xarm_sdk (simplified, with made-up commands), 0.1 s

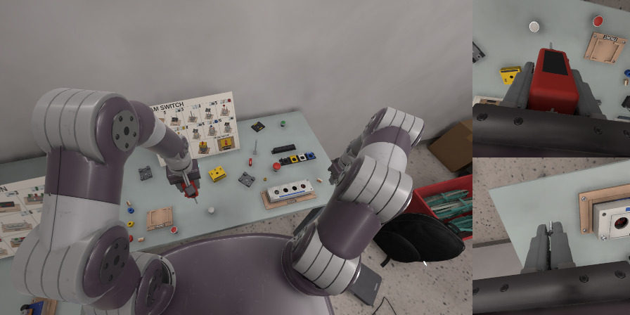R 377 -478 107, 1 -1 -100, -12 99 -1, 8. L 355 112 245, 0 0 -100, -13 99 0, 46. Base. Camera 12 -12 891, 56 -7 -82, -12 -99 0
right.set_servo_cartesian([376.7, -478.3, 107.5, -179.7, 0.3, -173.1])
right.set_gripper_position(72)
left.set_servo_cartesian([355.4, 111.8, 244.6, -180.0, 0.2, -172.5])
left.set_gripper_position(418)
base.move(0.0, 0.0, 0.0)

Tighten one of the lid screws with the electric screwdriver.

right.set_servo_cartesian([377.5, -477.6, 107.6, -179.6, 0.1, -173.1])
right.set_gripper_position(0)
left.set_servo_cartesian([356.6, 112.8, 245.0, -179.9, 0.1, -172.5])
left.set_gripper_position(327)
base.move(0.1, 0.1, 0.0)
